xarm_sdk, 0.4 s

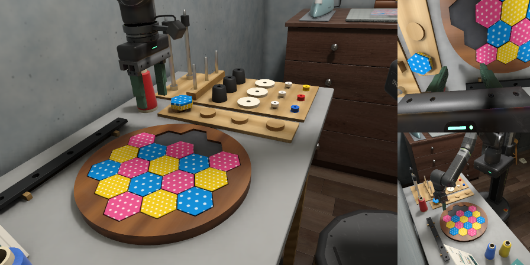R 732 49 96, 0 0 -100, 38 92 0, 64. Camera 556 608 334, 12 -85 -51, -99 -10 -7
arm.set_servo_cartesian([731.9, 49.3, 96.1, 180.0, 0.3, 157.7])
arm.set_gripper_position(495)

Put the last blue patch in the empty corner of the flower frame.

arm.set_servo_cartesian([700.2, -34.2, 85.5, 180.2, 0.2, 157.7])
